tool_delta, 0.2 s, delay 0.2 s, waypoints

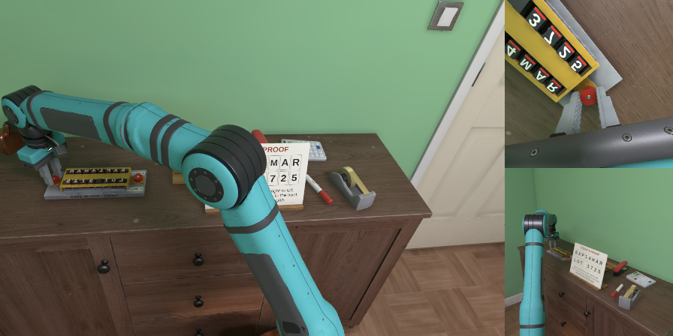R -486 708 738, 0 100 0, -34 0 -94, 23. Camera 745, 6 64 76, 100 -9 0

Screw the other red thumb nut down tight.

R500501500500500391505
